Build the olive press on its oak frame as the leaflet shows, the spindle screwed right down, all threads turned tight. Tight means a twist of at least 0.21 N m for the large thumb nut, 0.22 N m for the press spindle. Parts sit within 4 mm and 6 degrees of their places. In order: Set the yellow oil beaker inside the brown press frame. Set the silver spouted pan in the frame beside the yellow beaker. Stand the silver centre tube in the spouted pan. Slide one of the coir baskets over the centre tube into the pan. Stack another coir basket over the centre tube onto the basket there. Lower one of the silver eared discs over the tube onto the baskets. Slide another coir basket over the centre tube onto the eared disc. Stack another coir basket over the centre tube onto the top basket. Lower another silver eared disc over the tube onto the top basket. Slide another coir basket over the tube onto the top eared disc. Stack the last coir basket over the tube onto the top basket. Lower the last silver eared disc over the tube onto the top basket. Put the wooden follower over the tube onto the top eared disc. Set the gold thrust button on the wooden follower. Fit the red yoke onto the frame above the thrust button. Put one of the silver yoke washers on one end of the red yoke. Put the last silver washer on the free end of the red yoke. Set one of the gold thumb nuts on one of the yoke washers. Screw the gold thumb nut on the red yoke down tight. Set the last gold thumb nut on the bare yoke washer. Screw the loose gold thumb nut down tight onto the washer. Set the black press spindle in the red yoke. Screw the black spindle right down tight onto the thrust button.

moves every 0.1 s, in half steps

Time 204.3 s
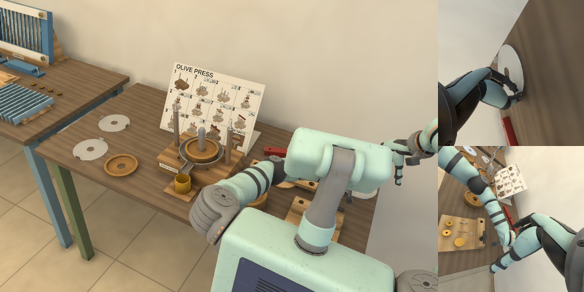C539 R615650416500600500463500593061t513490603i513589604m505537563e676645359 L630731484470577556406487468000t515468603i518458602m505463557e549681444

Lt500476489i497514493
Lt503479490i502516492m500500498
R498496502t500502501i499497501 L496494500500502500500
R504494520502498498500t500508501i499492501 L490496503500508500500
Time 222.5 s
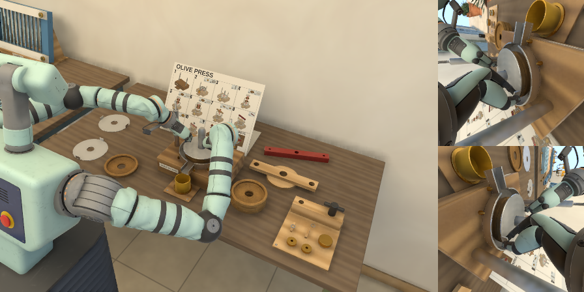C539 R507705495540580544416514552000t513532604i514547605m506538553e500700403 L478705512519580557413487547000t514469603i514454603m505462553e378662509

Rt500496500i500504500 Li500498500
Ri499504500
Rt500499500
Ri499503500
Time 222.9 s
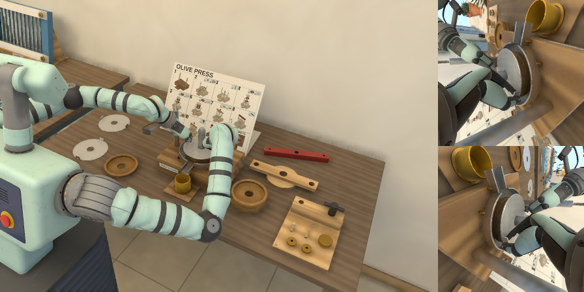C539 R507705495540580544416514552003t513529604i513550604m506538553e500700403 L478705512519580557413487547000t514469603i514454603m505462553e378662509

L496482498498498502500i499498501
L496456496
R498482498500502502500i500501500 L484444475492490501500t500503501i500498501m500500502
R498458498 L464446447486480501500t500504501i500497501m500501506
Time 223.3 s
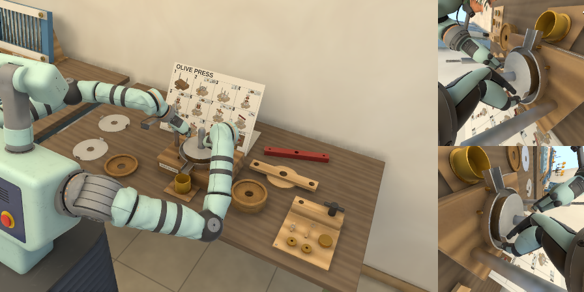C539 R508703495540580544416513553003t513529604i513552604m506538552e500699403 L476697508514583554410487542001t514471604i514451604m505462554e378657510

R492442479497510508500t500498500i500499500m500499504 L444464428482476503500t499504501i499497501m500501504
R486438447493518517500t500497501i500500501 L431484423480476504500i499497501m500502504
R486448423494524521500m500499507 L424498428480476504500m500501503
R488464409494526523500i500501501m500500504e507474419 L415504439480474502500m500501503e463472519
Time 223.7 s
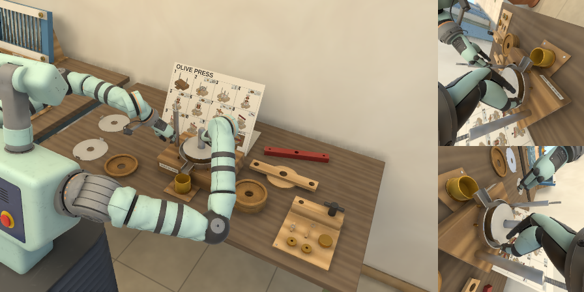C539 R505692483536586535423505564005t513526604i513552605m506536558e504690395 L460695493504590544404491527005t513474604i513448605m506465559e372650513

R504474405494526523500t500499500m500501503e499482418 L405506466480474502500t500501500i500499500
R527478410494526525500m500500502 L397504496480476502500m500500502
R552480427496524524500 L398500526478476500500
R576480446496524524500m500500502 L404494548480476500500m500499501
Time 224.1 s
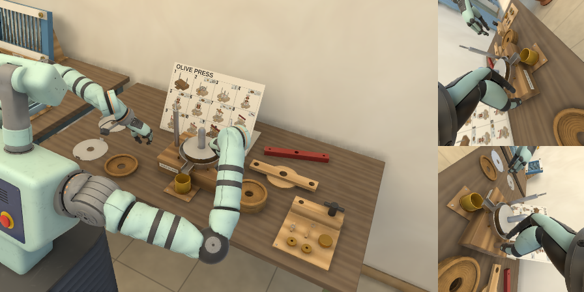C539 R513688465525593527437494577006t513526604i513553606m506537561e503686378 L439696494498595530401495510006t513474604i513447605m506465561e357646521

R589488465498524526500 L409490560480478500500m500499501
R595498478500524526500m500500502e505494510 L413484565482480499500
R579516485500524522500e503506516 L413484569482482497500
R548536492499520516500 L416484571482482497500
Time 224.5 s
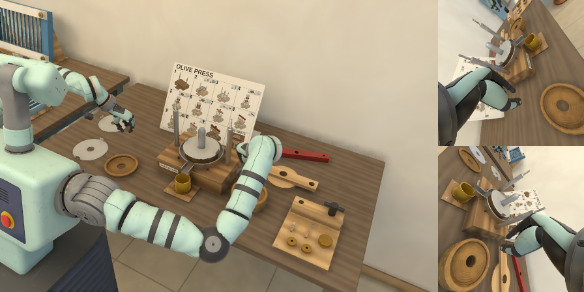C539 R530690461512596524453484587006t513526604i513553606m506537563e503684378 L421693508496599516400497496006t513474604i513447605m506464562e333647526

R522536496501514510500 L416490571484482497500
R508520497500508506500 L418500571484480495500
R500506498 L431518560484480495500
R498502500 L453536542488484495500
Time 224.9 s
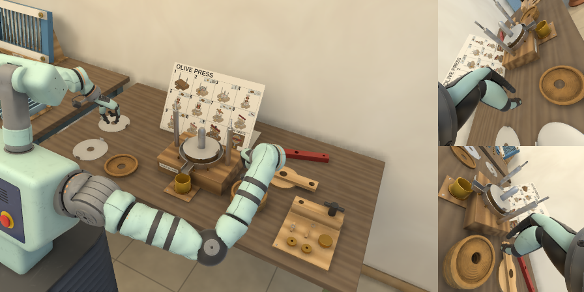C539 R532695460509597524458482589006t513526604i513553606m506537563e502687377 L405696521499600503402499482006t513474604i513447605m506464562e311650525

L474536522492490497500
L489520509496494498500
L498508500
hold
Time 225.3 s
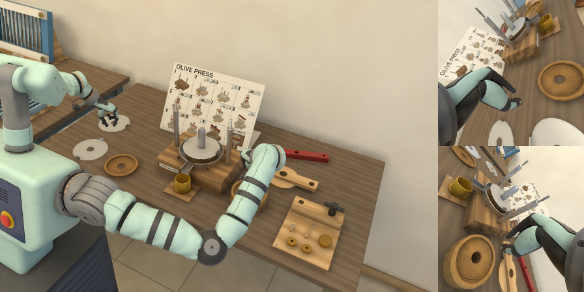C539 R532695460509597524458482589006t513526604i513553606m506537563e502688378 L404700523500600500402500479006t513474604i513447605m506464562e307653524

L498498498500500500500
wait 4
R496496498
hold
R496496500
hold
hold
hold
Rt500498501i500502501
Rt500490502i500512502m499501511
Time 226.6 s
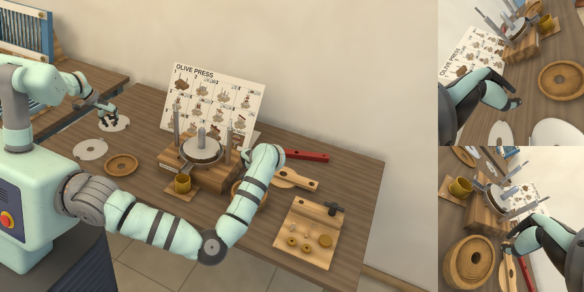C539 R532695461509597524458482589007t513525605i513554606m506537563e502688378 L404700523500600500402500479006t513474604i513447605m506464562e307653524

Rt500478502i502523501m498512529
Rt500470499i505529499m499539540
Rt500473497i505524497m501550530
Ri505514497m502537513
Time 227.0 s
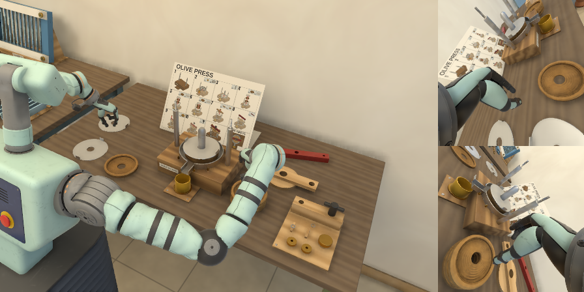C539 R532695461509597524458482589066t513497605i517583606m504568604e502688378 L404700523500600500402500479006t513474604i513447605m506464562e307653524

Rm501521501
hold
Rt501500500i501500500m500501500
R500486494500502502500t500506501i501495500m500492500
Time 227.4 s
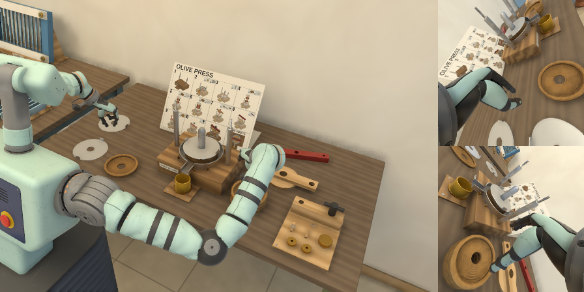C539 R532695461509597524458482589081t513490603i520587605m505588605e502688378 L404700523500600500402500479006t513474604i513447605m506464562e307653524

R505470488500506504500t500511501i500489500m500488500
R514490475499510508500t500514501m500489500
R525532462497514514500t500512500m500488500
R528564456497516516500t500511500i500494499m500488500
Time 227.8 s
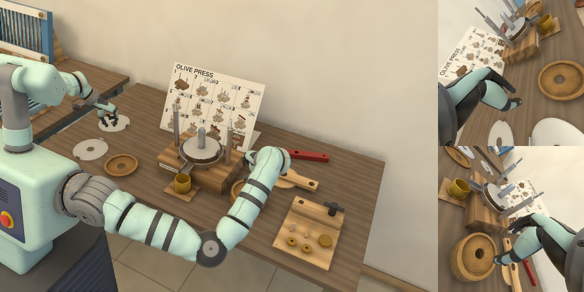C539 R535696456504597523466480592058t513504605i520575605m505574606e502687375 L403700523500600500402500479006t513474604i513447605m506464562e307653524

R529574458497518516500t500512500i500489500m500488500
R519570468497516514500t500512500i500488500m500490500
R508558481499510508500i500489500m500495500
R503538492498506504500t500503500i500495500m500497500
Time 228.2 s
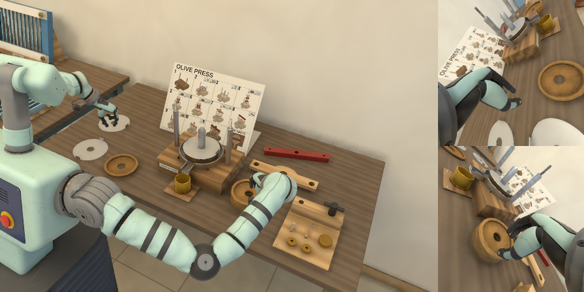C539 R540711449496598521478478595033t513517605i520563605m505561606e498695371 L404700523500600500402500479006t513474604i513447605m506464562e307653524

R500518498t500499500i500499500
R498506498t500507498i500497499m500495498
Rt500502500i500499500m500499500
Rt500508498i500496499m500496499
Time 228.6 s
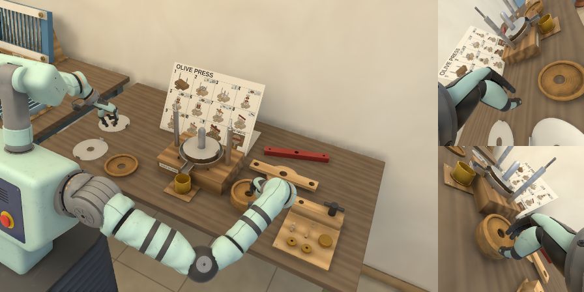C539 R540714448495598521479478595025t513521604i520559605m505558605e497696371 L404700523500600500402500479006t513474604i513447605m506464562e307653524

Rt500498501i500500501m500502501
R496496500
hold
hold
R498508498
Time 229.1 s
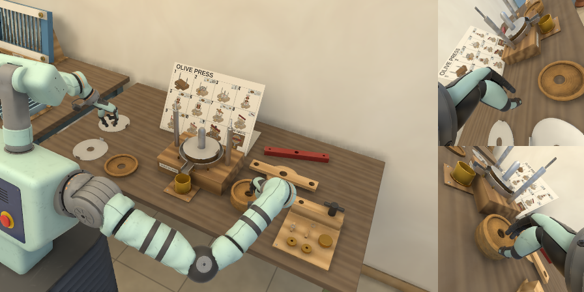C539 R540715448495598521479479595028t513519605i520560606m505560605e497696371 L404700523500600500402500479006t513474604i513447605m506464562e307653524

R498528498502498500500t500502500i500498500m500499500e491526513
R498540498t500507500i500493500m500495500
R498538500
R496526500m500495500
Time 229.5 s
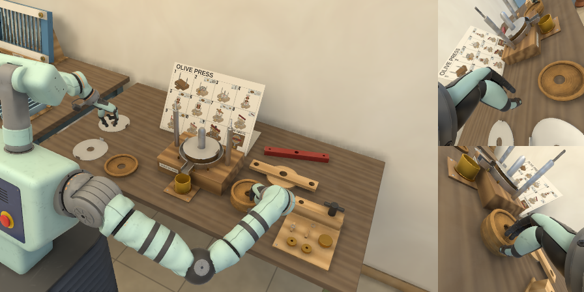C539 R540723448495597522478478595019t513524605i520554606m505556606e495701373 L404700523500600500402500479006t513474604i513447605m506464562e307653524

Rt500504499i500496499m500497499
R498498498t501511497i500494498m500494498
Rt500501500i500498500m500499500
Rt500502500i500496500m500496500
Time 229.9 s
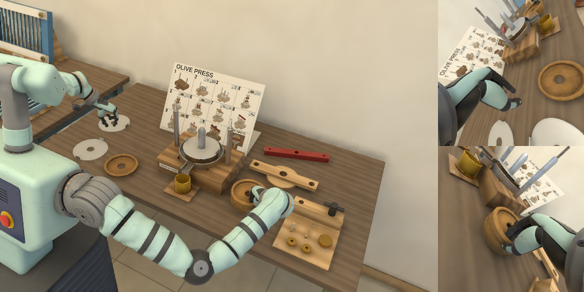C539 R540724448495597522478478595009t513530604i520550605m505552605e495702373 L404700523500600500402500479006t513474604i513447605m506464562e307653524

Rt500498500i500501500m500501500
Rt501508497i499497498m500497498
Rt502517494i499493497m500493497
Rt502521491i498490496m500491496
Rt502519492
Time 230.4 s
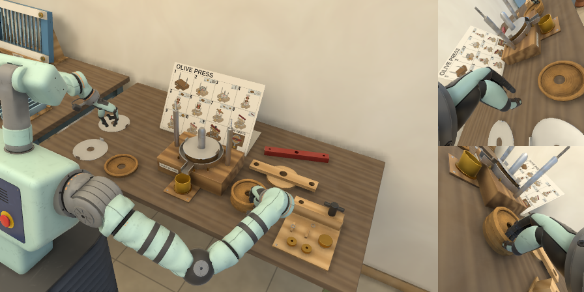C539 R540724448495597522478478595004t513533603i519549605m506550604e495702373 L404700523500600500402500479006t513474604i513447605m506464562e307653524

Ri498489496m499490496
hold
Rt502519492
hold
hold
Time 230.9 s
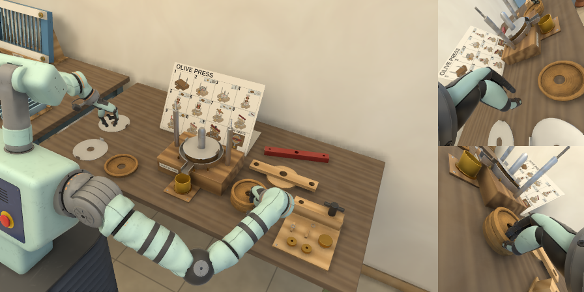C539 R540724448495597522478478595004t513533603i519548605m505549604e495702373 L404700523500600500402500479006t513474604i513447605m506464562e307653524

R496480498
R496454498
R486428499
R468410499
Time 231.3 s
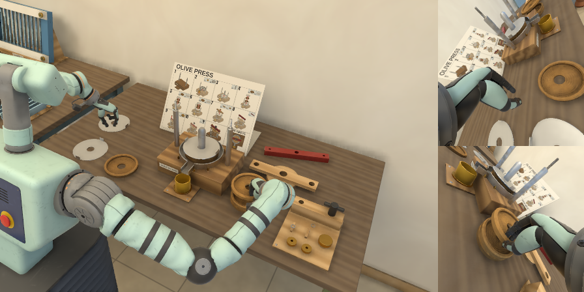C539 R538713448495598521479478595004t513533603i519548605m505549604e497698371 L404700523500600500402500479006t513474604i513447605m506464562e307653524

R446410500502500500500
R428422502
R414434503
R408440508502500502500e494490478
